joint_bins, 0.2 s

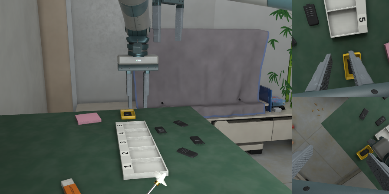R joints 107 5 -90 71 -74 97 -113, 643 53 272, 0 0 -100, 0 100 0, 128. L joints 103 33 -118 92 101 -69 11, 658 210 57, 1 0 -100, 69 73 1, 40. Torso joints 603. Camera 117 867 307, 59 -77 -25, -79 -61 1

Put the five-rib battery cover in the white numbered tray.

128 128 128 128 128 128 128 255 132 141 124 157 119 132 149 79 129
